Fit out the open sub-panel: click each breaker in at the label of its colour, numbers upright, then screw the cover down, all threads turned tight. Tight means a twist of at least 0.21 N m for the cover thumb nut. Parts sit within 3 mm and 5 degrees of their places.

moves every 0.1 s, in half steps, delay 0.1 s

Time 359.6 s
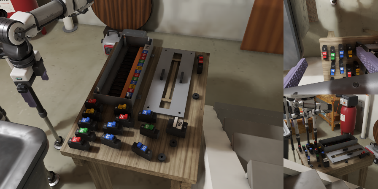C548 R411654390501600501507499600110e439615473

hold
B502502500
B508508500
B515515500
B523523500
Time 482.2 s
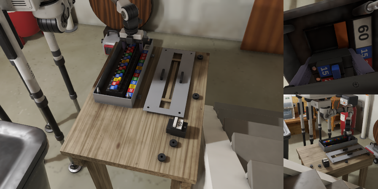C548 R482712511501600500597499476075e423636577

hold
hold
R498502500500500502510
R498504500500500502504
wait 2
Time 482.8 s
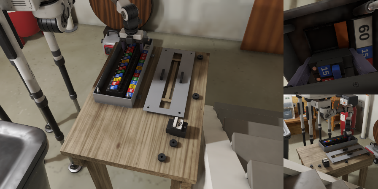C548 R481713511500600500597500476085e423636578

R504502500
hold
R500498500
R500494500
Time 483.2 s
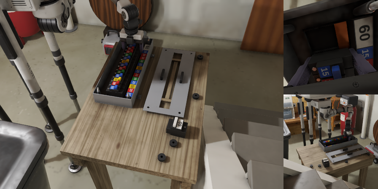C548 R482713511500600500597500476079e423637577

R500484500
R500472500
R500446500e490482501
R503426492e496468496
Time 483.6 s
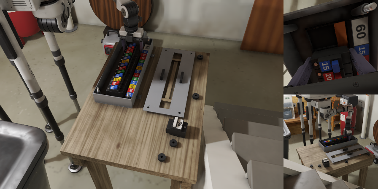C548 R482706511500600500597500476079e422634577

R515434459e536468484
R531454421500500500503
R542478396500502500500
R543494386500502500504
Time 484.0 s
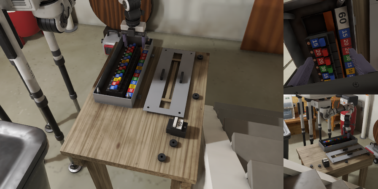C548 R488695497500600500597500475079e437627571

R543500384500502500500
R545500384500502498504
R545500386
R545500386498502500500e591508410
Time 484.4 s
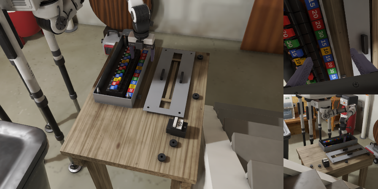C548 R496695475500600501597500474084e456626558

R545500384e583512405
R543500384500502500503e574508402
R543500386500504498500
R545500386
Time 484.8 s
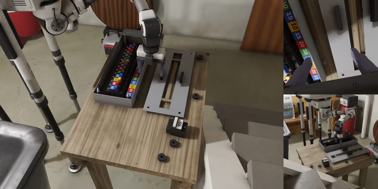C548 R506695450500600501596501473087e474627537

R547500387
R547500385498502498500
R545500386
R545500386500502498504
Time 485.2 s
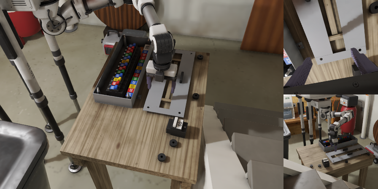C548 R515695424500600501596500471087e485629512

R547500387
R547500389498502498500
R541500402
R535502420498502498500
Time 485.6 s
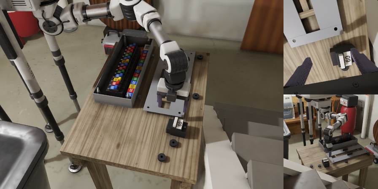C548 R526695397500600501595500470091e488633479

R524512450
R512522481
R506516499500500500500
R502506502
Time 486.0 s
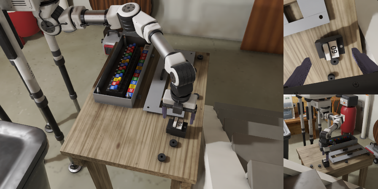C548 R529698391500600501595500469091e486636470

hold
hold
R502508502
R502520502
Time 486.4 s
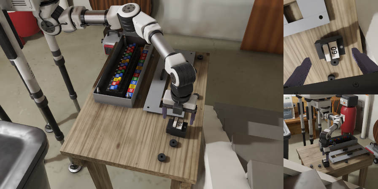C548 R529698391500600501595500469091e486636470

R500540500
R498554500
R498562500
R500560502500500500474
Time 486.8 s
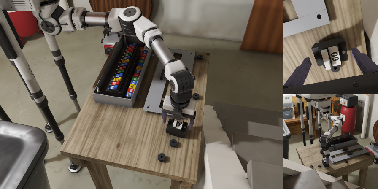C548 R528708391500600501595500469091e487640470

R500546500
R500528500
R500512500
hold
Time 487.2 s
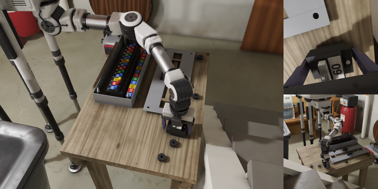C548 R528716391500600501595500469086e487645470

hold
hold
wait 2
R500486500
R500468500
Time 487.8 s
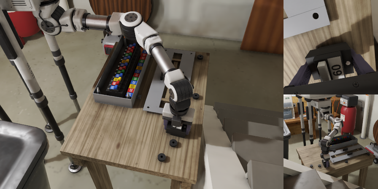C548 R528716391500600501595500469076e487645470

R500438500
R498414504500502500500
R494398517500512500500
R486402539500528500500
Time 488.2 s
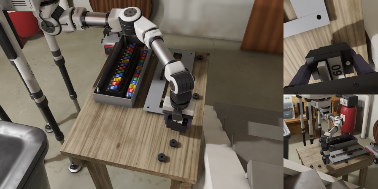C548 R528704391501600500595500469076e487639471

R473438575500550500500
R464478607502570500500e508488622
R460498620502580502500e501500633
R460502622502584502500
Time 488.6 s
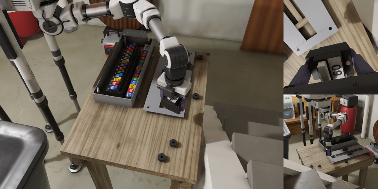C548 R523691406501600500578499438076e488631489

R458502622502584502500
R458500622502582502500
R458500622502582502500
R458502624500582500500
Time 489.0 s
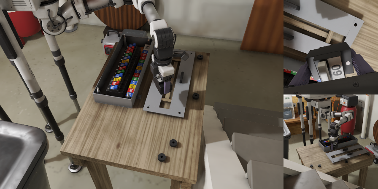C548 R514691432501600501528500404076e484631517

R458502622500584500500
R458502622502584502500
R460500622502582502500e428522604
R460500622500582502500
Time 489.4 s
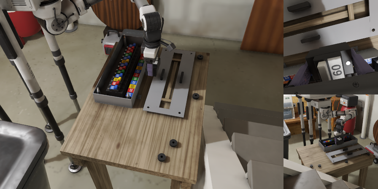C548 R505691459501600501466501406076e472633543

R458502622500582502500
R458500622502582500500
R460500622502584500500
R460500620500584500500
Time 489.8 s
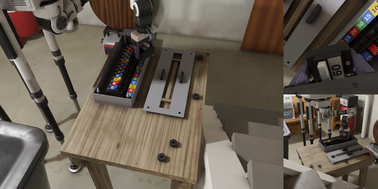C548 R496691485501600501418501442076e452638564

R460502618500580502500
R463502613502576500500
R469502595502564500500
R475504576502550500500
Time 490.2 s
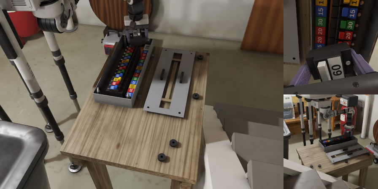C548 R488691511501600500400501499076e427643577

R485514545500530500500
R494522517500512500500
R500518502
hold
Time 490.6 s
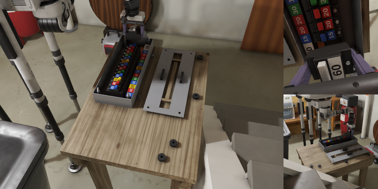C548 R484695521501600501403501524076e417647580

hold
hold
R500510500
R500526500500500502500
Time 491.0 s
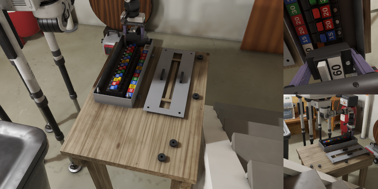C548 R484696521501600501403501524076e417648580

R498544500e498532500
R498554500e494536501
R498554498
R500546498
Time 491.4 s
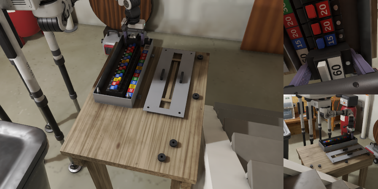C548 R484707521500600500403500524076e416654580

R500532498
R500526500
R500524500
R500522500
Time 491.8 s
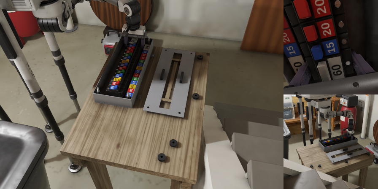C548 R484713521500600500403500524076e416657579

R500528500
R500534500
hold
hold
R498528500
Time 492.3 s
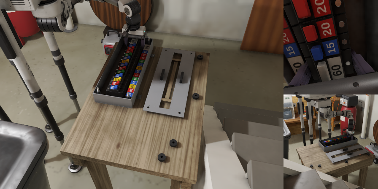C548 R484713521500600500403500524076e416657579

R498522500
R498514500
R498504500
R498502500
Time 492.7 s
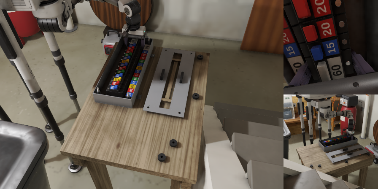C548 R484713521500600500403500524076e416657579

R498500500
R500498500
hold
hold
R498502500500500500510
R498502500500500500504
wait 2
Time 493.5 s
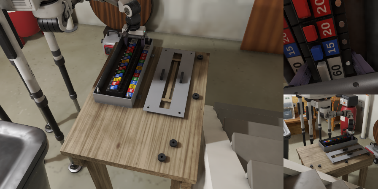C548 R484713521500600500403500524076e416656579

R500502500
hold
R502500498
R500494500
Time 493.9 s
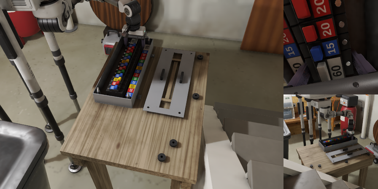C548 R484713521500600500403500524080e416657579

R500484500
R500472500
R500446500e504480500
R505424494500500500505
